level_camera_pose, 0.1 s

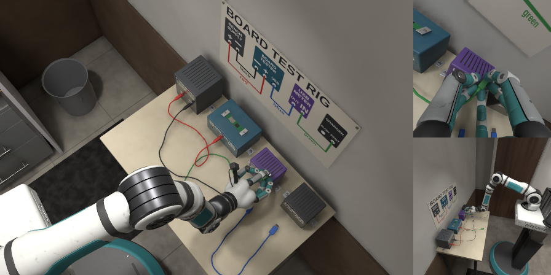R 166 1254 392, 71 40 58, 51 28 -82, 21, tips 0 -18 147, 18 -6 147, 11 15 146, -12 14 147, -18 -4 147. Base. Camera 1369, -1 92 39, 100 1 0
R542813348571540558551528418021t500500500i500500500m500500500r500500500l500500500 B500500500

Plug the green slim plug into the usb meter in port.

R542814348571541558551528419020t500501500i499500500r501500500l501499500
